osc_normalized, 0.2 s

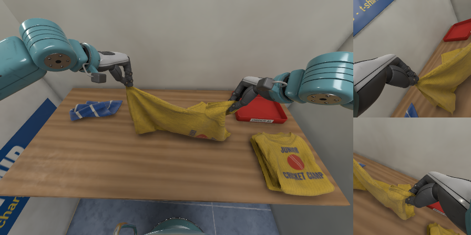R 449 -171 265, 3 40 -92, 100 -8 0, 0, tips 15 39 125, 22 49 125, 4 46 125. L 529 161 291, 17 -9 -98, -89 42 -19, 0, tips 14 -46 124, 22 -48 125, 4 -46 124. Base. Head 0 50. Camera 138 0 580, 64 0 -77, 0 -100 0

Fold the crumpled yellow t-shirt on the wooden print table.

[-0.133, 0.038, -0.132, 0.001, 0.082, 0.022, 1.00, 0.000, 0.000, 0.000, 0.000, 0.000, 0.000, 0.000, 0.000, 0.000, -0.124, 0.033, -0.125, 0.033, 0.067, 0.007, 1.00, 0.000, 0.000, 0.000, 0.000, 0.000, 0.000, 0.000, 0.000, 0.000, 0.000, 0.000, 0.000, 0.000, 0.000]
